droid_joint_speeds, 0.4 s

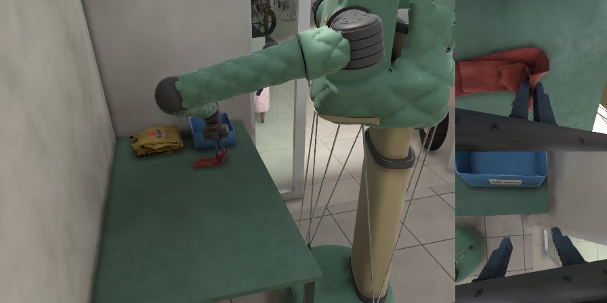R joints -35 33 30 142 38 -91 -21, 398 -511 223, 38 -7 -92, 44 -87 24, 60. L joints 78 6 -119 97 83 -62 1, 548 -171 64, -16 1 -99, -99 3 16, 8. Torso joints 872. Base. Camera 303 1301 923, 12 -86 -50, -99 -10 -7

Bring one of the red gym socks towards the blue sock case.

[0.00, 0.00, 0.00, 0.00, 0.00, 0.00, 0.00, 0.45, -0.08, 0.06, 0.13, -0.19, 0.36, -0.08, -0.20, 0.95, 0.000, 0.000, 0.000, 0.000]
